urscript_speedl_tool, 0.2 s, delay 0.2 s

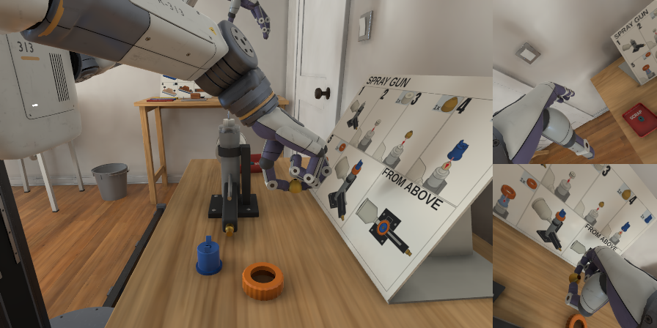R 73 182 408, 0 100 0, 100 0 3, 7, tips 18 32 106, 18 63 107, 6 44 63, -10 42 57, -22 41 51. L 0 -103 926, 0 100 0, -100 0 -4, 96, tips 15 12 123, 21 -106 124, 4 -106 125, -13 -107 122, -28 -104 102. Camera 276, 0 31 95, 100 1 0

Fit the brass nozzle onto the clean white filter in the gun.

speedl(in_tool([0.135, -0.102, -0.164, 0.00, 0.00, 0.00]), a=5) # right
rq_move(255) # right
set_thumb([0.000, 0.000, 0.000]) # right
set_index([0.000, 0.000, 0.000]) # right
set_middle([0.000, 0.000, 0.000]) # right
set_ring([0.000, 0.000, 0.000]) # right
set_little([0.000, 0.000, 0.000]) # right
speedl(in_tool([0.000, 0.000, 0.000, 0.00, 0.00, 0.00]), a=5) # left
rq_move(0) # left
set_thumb([0.000, 0.000, 0.000]) # left
set_index([0.000, 0.000, 0.000]) # left
set_middle([0.000, 0.000, 0.000]) # left
set_ring([0.000, 0.000, 0.000]) # left
set_little([0.000, 0.000, 0.000]) # left
